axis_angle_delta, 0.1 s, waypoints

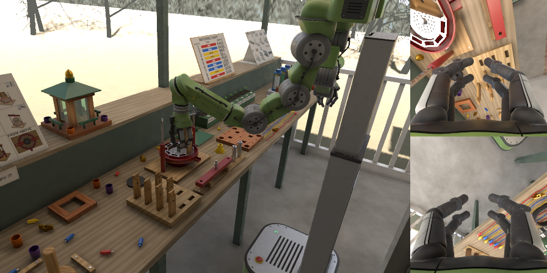R 112 -584 202, 0 0 -100, 72 69 0, 35, tips 18 -26 147, 18 26 147, -18 26 147, -18 -26 147. L 471 408 215, 1 -1 -100, -92 38 -1, 18, tips 18 17 147, 18 -17 147, -18 -17 146, -18 17 146. Base. Camera -179 1259 785, 48 -76 -44, -83 -55 5

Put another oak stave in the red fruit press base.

right position: 0.0 0.0 0.0; rotation: 0.19 0.01 0.98 0.7; gripper: 3.7; thumb: 0.0 -0.2 0.0; index: 0.0 0.0 0.0; middle: 0.0 0.0 0.0; ring: 0.0 -0.1 0.0
left position: -3.1 7.0 -0.7; rotation: 0.01 0.04 1.00 15.2; gripper: 1.8; thumb: 0.0 0.0 0.0; index: 0.0 0.0 0.0; middle: 0.0 0.1 0.0; ring: 0.0 -0.1 0.0
base: 0.0 0.0 0.0
